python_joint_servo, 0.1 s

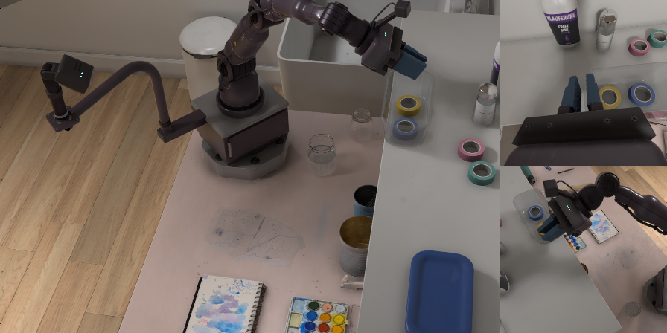R joints -1 29 -8 39 46 68 127, 554 88 611, 65 58 -50, 71 -70 11, 13. Camera 1468 -788 1639, -61 33 -72, 54 84 -8
arm.servo_j([-0.020, 0.504, -0.132, 0.689, 0.803, 1.184, 2.218])
arm.gripper.move(0.013)

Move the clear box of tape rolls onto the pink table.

arm.gripper.move(0.000)
